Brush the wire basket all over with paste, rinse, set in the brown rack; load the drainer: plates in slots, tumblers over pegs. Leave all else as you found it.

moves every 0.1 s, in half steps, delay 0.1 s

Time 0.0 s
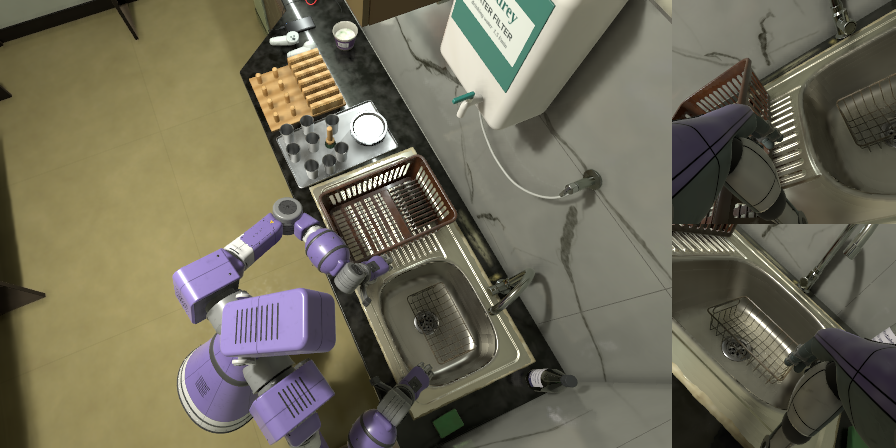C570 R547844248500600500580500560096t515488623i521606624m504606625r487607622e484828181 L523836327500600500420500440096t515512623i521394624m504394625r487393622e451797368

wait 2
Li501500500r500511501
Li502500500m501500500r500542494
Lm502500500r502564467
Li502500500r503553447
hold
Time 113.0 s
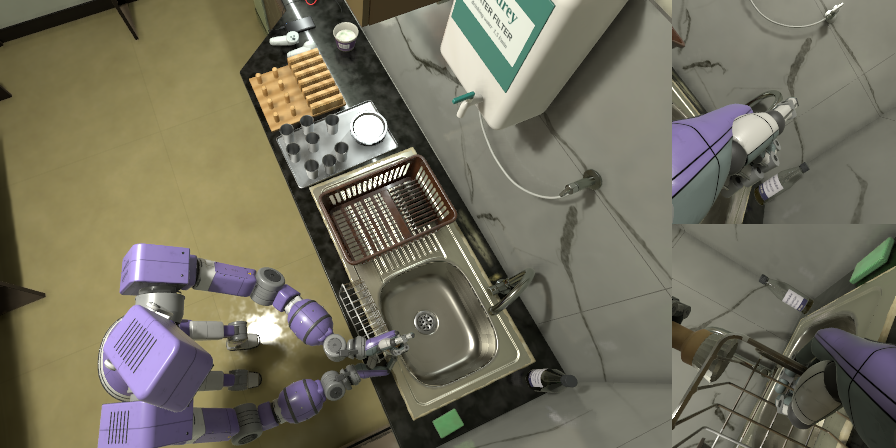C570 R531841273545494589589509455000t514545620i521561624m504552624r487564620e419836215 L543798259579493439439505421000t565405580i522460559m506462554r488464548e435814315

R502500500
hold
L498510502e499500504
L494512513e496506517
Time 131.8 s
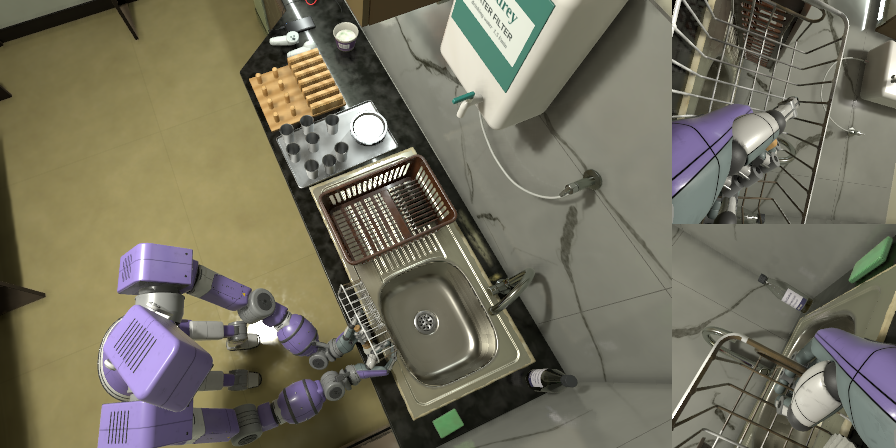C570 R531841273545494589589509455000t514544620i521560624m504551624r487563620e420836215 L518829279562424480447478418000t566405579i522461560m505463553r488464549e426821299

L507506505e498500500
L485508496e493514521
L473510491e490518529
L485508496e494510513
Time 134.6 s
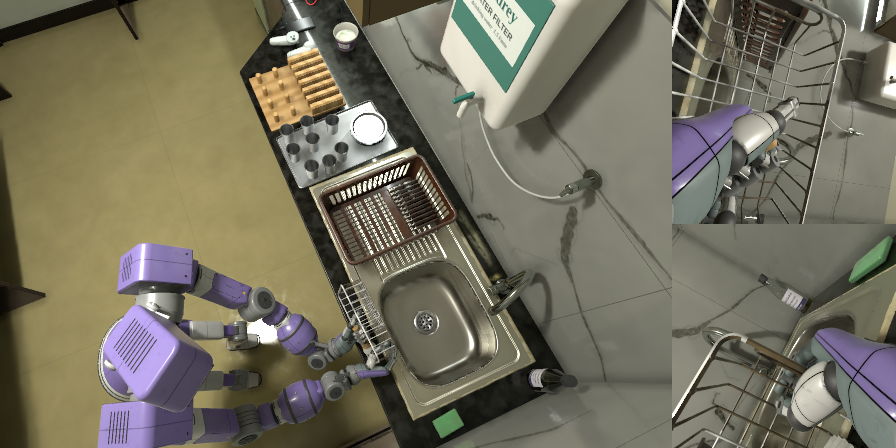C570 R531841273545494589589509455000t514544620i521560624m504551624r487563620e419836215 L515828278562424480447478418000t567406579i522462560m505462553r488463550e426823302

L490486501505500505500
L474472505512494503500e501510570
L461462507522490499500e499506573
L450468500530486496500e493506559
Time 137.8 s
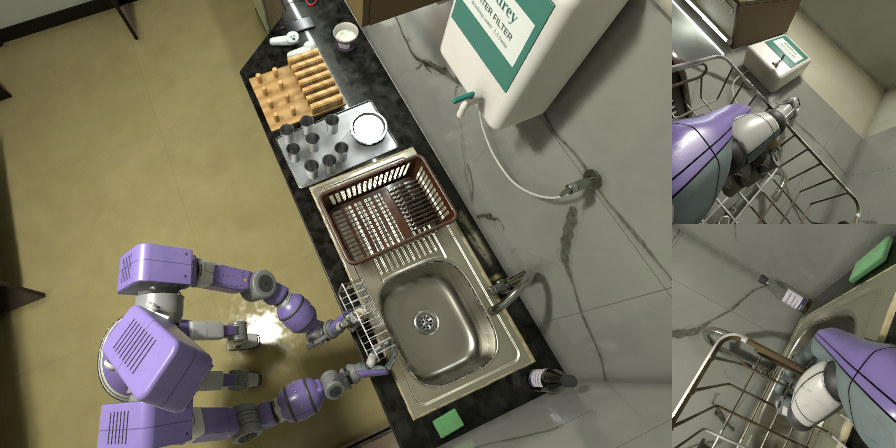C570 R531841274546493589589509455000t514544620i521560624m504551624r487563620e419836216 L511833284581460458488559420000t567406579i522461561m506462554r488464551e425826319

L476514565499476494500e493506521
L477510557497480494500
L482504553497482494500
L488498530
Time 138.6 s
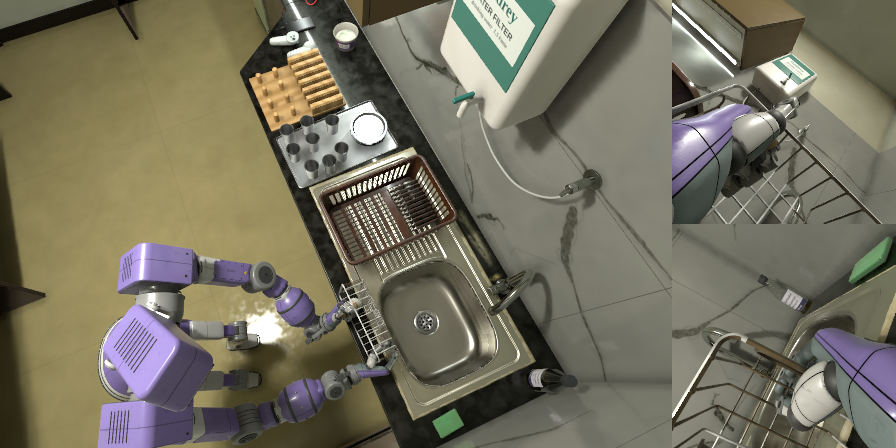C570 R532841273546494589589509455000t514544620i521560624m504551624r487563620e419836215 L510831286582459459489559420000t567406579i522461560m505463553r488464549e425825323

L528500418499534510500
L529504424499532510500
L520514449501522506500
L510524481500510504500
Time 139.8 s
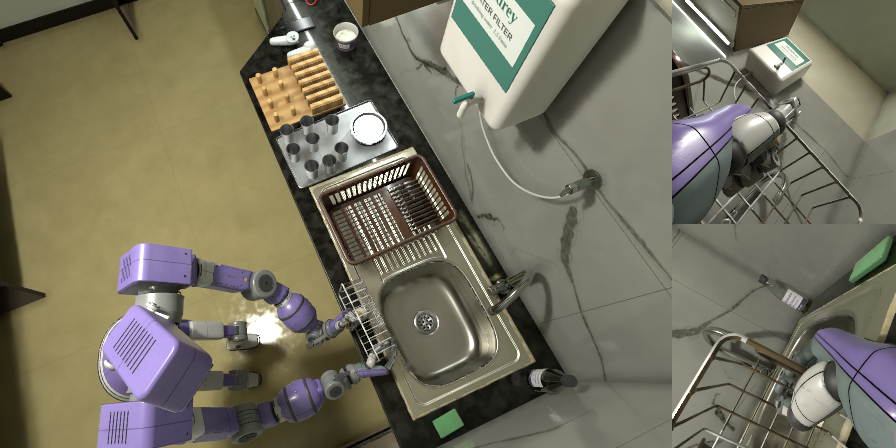C570 R531841273546493589589509455000t514544620i521560624m504551624r487563620e419836216 L511832285581459459489559420000t567406579i522461561m505462554r488464551e425825319

L478516565500476496500
L479510559497478494500
L483502544500484496500
L492490517500496498500
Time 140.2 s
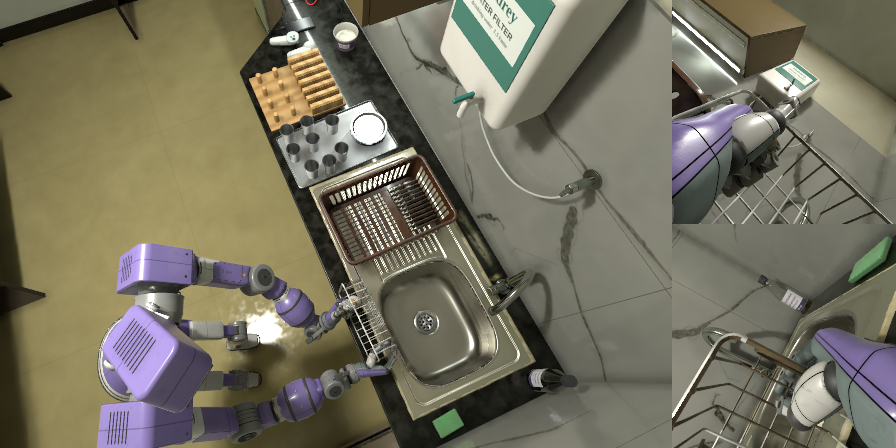C570 R531841273546493589589509455000t514544620i521560624m504551624r487563620e419836216 L507832295585457470502559419000t567406579i522461561m505462554r488464550e423827324

L507490479498512502500
L521492439499526506500e514486486
L528496420499534508500e519484472
L529500422499534510500e516486464
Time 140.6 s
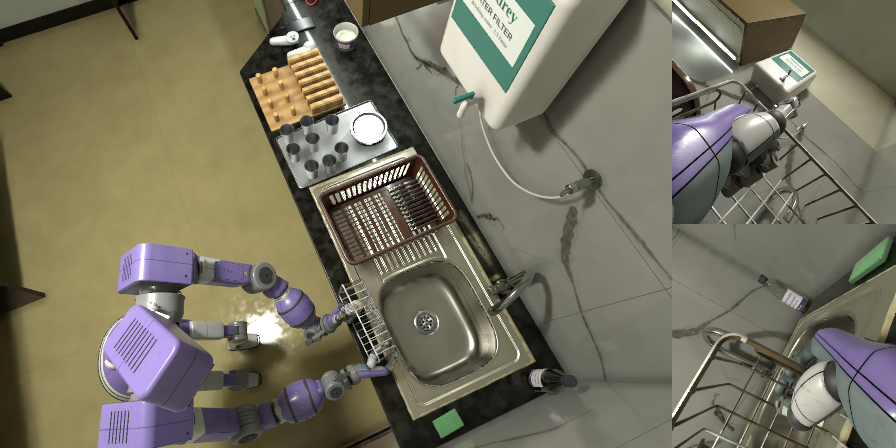C570 R532841273546493589589509455000t514544620i521560624m504551624r487563620e419836215 L511831284581460457487558420000t567406579i522461560m505463553r488464549e426825322

L524508435501528508500
L518516453501520506500
L508518481
L497516508500498502500
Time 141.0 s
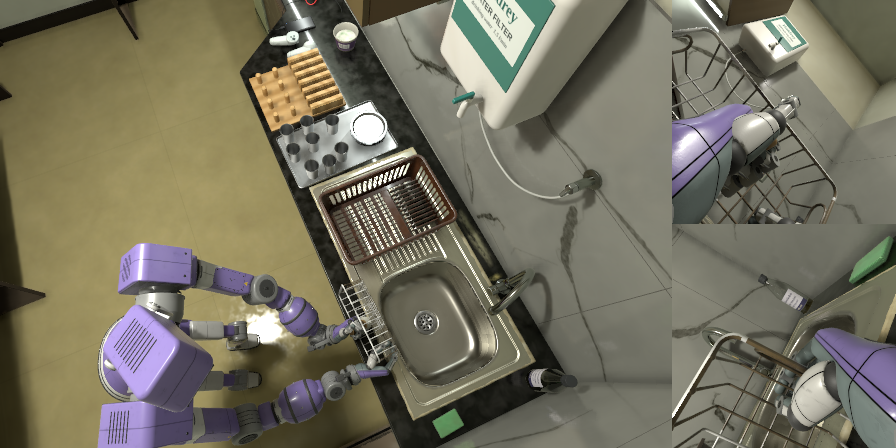C570 R532841273545493589589509455000t514544620i521560624m504551624r487563620e420836215 L515833274575463445473558423000t567406579i522461560m505462553r488464549e427823313

L488516532500488498500
L484514548497480494500
L479512561497478494500
L478514569499476494500
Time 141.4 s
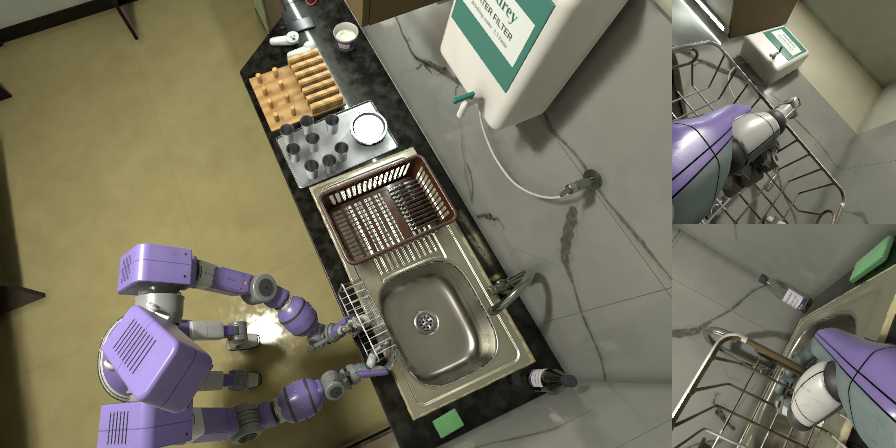C570 R531841273546493589589509455000t514544620i521560624m504551624r487563620e419836216 L512833280580461454483559421000t567406579i522461561m505462554r488464550e426825317

L476516565499478494500
L478514563499476494500
L478516563499476494500e491508523
L481510559499478494500e494504519
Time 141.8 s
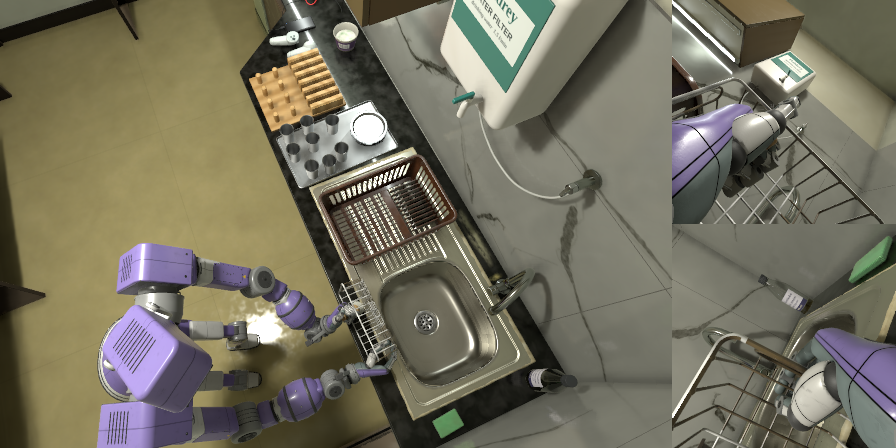C570 R531841274546493588589509455000t514544620i521560624m504551624r487563620e419836216 L509832291584457467498559419000t567406579i522461561m505462554r488464551e424826322

L486502536500490498500
L498488500498504500500
L512488466499516504500
L523494439499526508500
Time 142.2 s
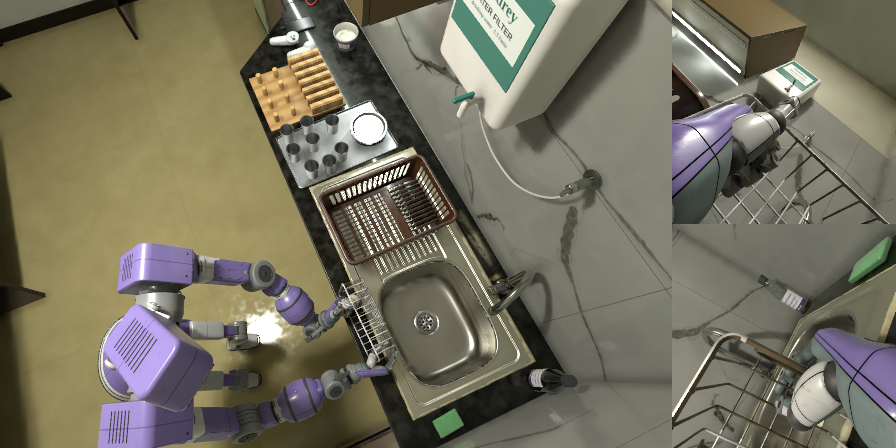C570 R532841273546494589589509455000t514544620i521560624m504551624r487563620e419836215 L509831292584458466497559419000t567406579i522461560m505463553r488464549e424826326

L520510447499522506500
L511522476500512504500
L499518506500500500500
L490516529500490498500
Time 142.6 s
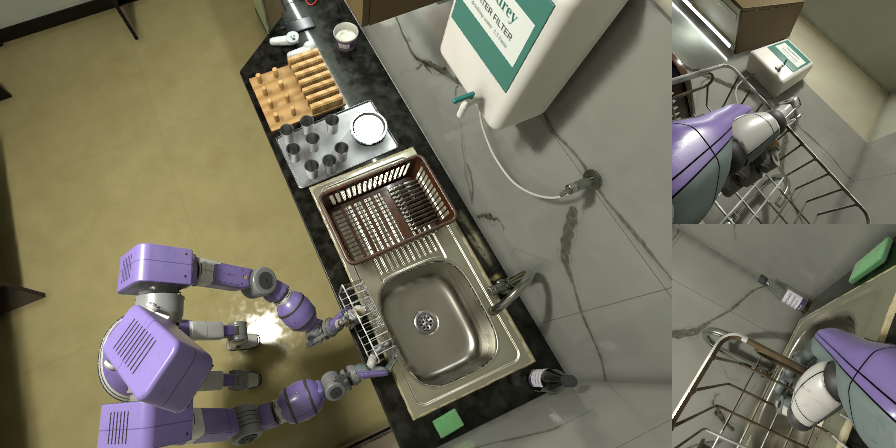C570 R531841273546493589589509455000t514544620i521560624m504551624r487563620e420836215 L511833284582461457487559421000t568406579i522461560m505462553r488464549e425825321

L484516546497482494500
L480512553497480492500
L479512559497478492500e493506509
L481514557499482494500
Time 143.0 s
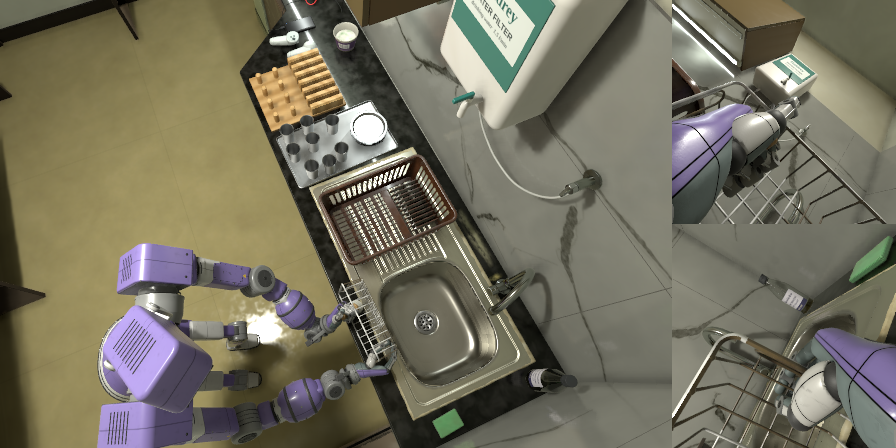C570 R531841273546493589589509455000t514544620i521560624m504551624r487563620e419836216 L508833293585457469500559419000t568406579i522461561m505462554r488464550e424826323

L486514536500490496500
hold
hold
L496514517
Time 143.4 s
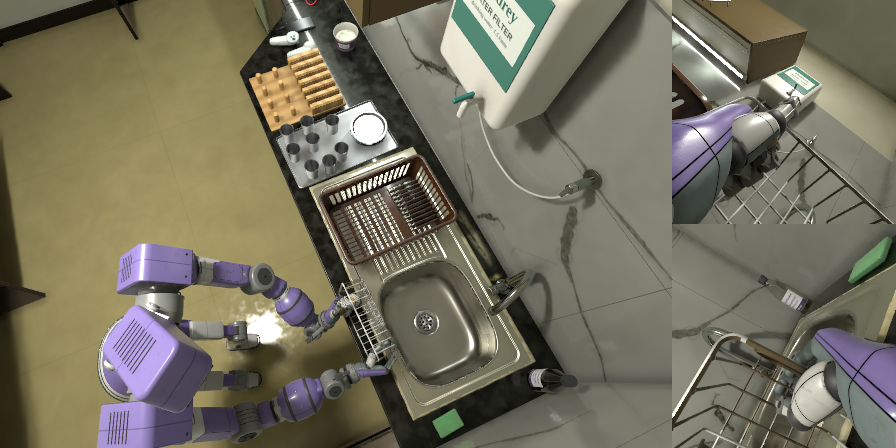C570 R531841273546493588589509454000t514544620i521560624m504551624r487563620e419836216 L507832296585456472504559419000t568406579i522461561m506462554r488464551e424826324

L496512515
L495504509
L496496502504498501500
L497488494513496504500
L498482486521494507500
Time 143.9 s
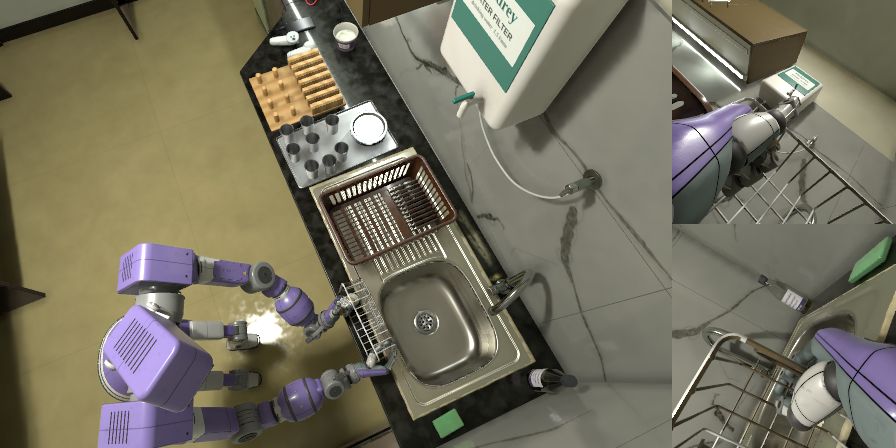C570 R532841273546494589589509455000t514544620i521560624m504551624r487563620e419836215 L507832296586457472504560420000t567406579i522461560m505463553r488464549e424826327

L500486484530492512500
L500496486532492516500
L501504488532492518500e503484540
L503508488532490518500
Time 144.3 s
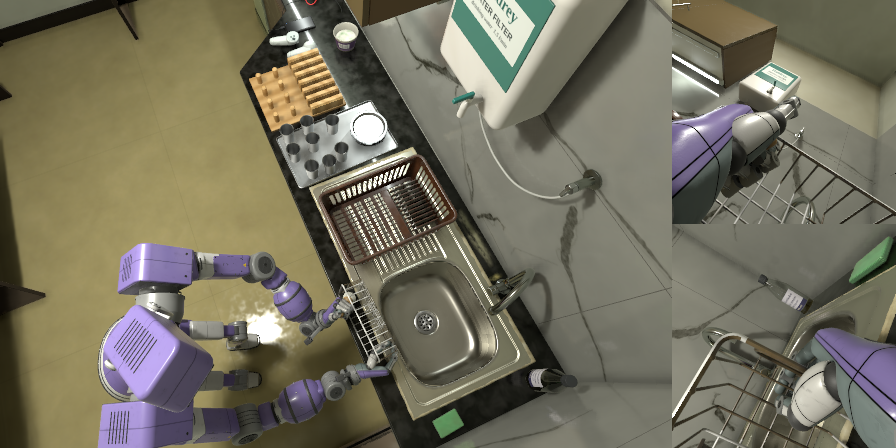C570 R532841273545493589589509455000t514544620i521560624m504551624r487563620e420836215 L507830292591473470501576435000t567406579i522461560m505463553r488464549e424823336

L503510488532490518500
L501514488533490520500
L501516492531490520500
L501518494531490520500
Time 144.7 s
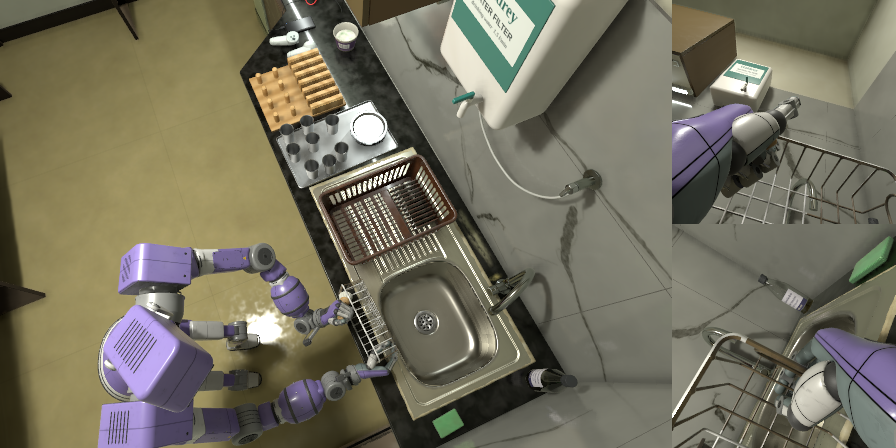C570 R532841273545493589589509455000t514544620i521560624m504551624r487563620e420836215 L508834290596493473494589455000t567406579i522461560m505463553r488464549e423821342

L501520494531490520500e501486524
L501520496531492522500e503484524
L501520496531492522500e501484524
L504520500531492522500
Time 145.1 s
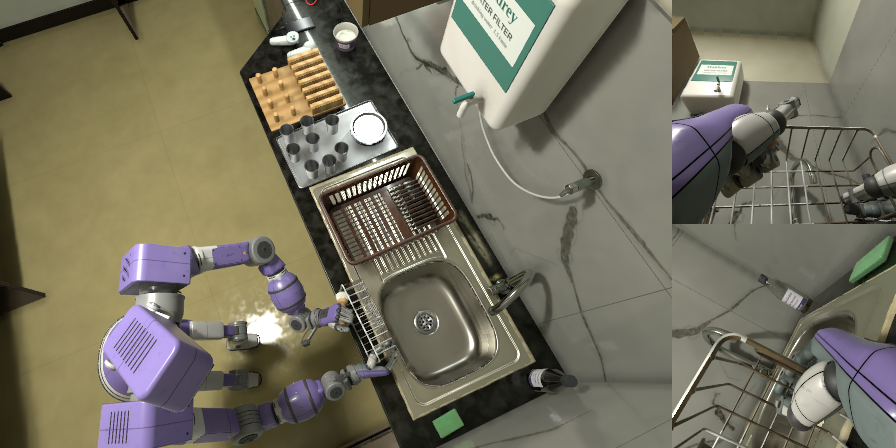C570 R532841273545493589589509455000t514544620i521560624m504551624r487563620e420836215 L508839289597514481481595476000t567406579i522461560m505463553r488464549e424818347

L504520500531494524500
L504518503529496525500
L505516505529496525500
L507514507529498527500
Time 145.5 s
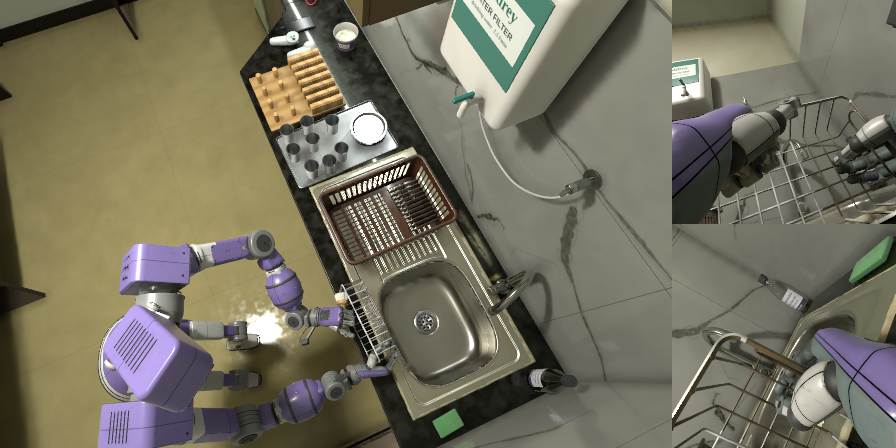C570 R532841273545493589589509455000t514544620i521560624m504551624r487563620e420836215 L509844289594534490466594496000t567406579i522461560m505463553r488464549e424815352

L507514509529500527500e509470523
L508512513527500527500e511466523
L510508515527502527500
L512506519526504529500
